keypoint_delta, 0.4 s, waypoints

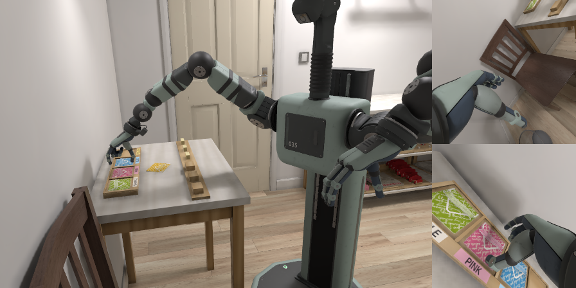R -370 414 1086, 1 100 -3, -97 0 -23, 45, tips 12 0 102, 12 79 102, 5 36 62, -8 34 55. L 245 273 512, 0 100 1, 100 -1 4, 81, tips 13 10 103, 18 -89 104, 3 -89 105, -11 -90 102. Base. Camera 476, -1 31 95, 100 3 0

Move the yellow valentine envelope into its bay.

R511498504504501500495501499t500498503i500502503m500500500r500500501 L501500499498501501498500501 B500500500
